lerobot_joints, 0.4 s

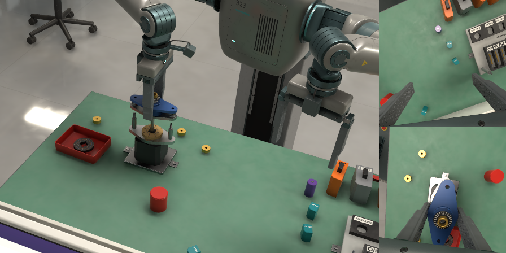R joints 116 21 -106 99 -68 80 -30, 578 -51 175, 0 0 -100, 97 23 0, 58. L joints 119 54 -98 96 108 -103 43, 583 372 265, 0 0 -100, 0 100 0, 128. Torso joints 615. Camera 1545 633 1051, -68 -40 -62, -56 83 8
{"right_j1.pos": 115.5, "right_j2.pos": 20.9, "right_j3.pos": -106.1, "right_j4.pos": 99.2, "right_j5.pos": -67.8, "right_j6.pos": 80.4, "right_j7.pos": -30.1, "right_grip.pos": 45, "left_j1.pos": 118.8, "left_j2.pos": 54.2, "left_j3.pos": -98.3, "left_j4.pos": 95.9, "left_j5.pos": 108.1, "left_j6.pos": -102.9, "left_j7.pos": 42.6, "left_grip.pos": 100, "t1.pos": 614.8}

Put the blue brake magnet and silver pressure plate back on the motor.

{"right_j1.pos": 114.7, "right_j2.pos": 20.9, "right_j3.pos": -106.4, "right_j4.pos": 99.7, "right_j5.pos": -68.7, "right_j6.pos": 79.7, "right_j7.pos": -29.6, "right_grip.pos": 38, "left_j1.pos": 118.8, "left_j2.pos": 54.3, "left_j3.pos": -98.3, "left_j4.pos": 96.0, "left_j5.pos": 108.1, "left_j6.pos": -102.8, "left_j7.pos": 42.6, "left_grip.pos": 100, "t1.pos": 615.1}
